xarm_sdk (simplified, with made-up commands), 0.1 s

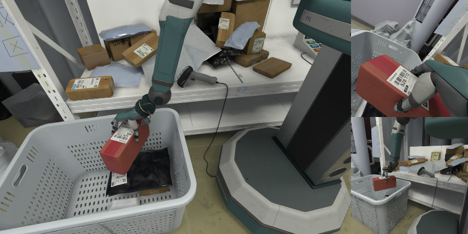R 672 -134 465, 24 12 -96, 87 -47 15, 80, tips 15 -1 125, 20 99 126, 4 89 126. Camera 544 369 981, -11 -73 -67, -98 19 -5
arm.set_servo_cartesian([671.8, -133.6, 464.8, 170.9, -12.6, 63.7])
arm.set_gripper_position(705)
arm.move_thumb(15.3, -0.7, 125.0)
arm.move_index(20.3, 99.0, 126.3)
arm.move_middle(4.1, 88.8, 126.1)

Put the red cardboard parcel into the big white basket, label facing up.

arm.set_servo_cartesian([671.8, -133.1, 441.7, 170.8, -12.5, 63.6])
arm.set_gripper_position(572)
arm.move_thumb(15.1, 20.0, 125.8)
arm.move_index(20.8, 93.1, 127.8)
arm.move_middle(4.9, 79.6, 125.2)
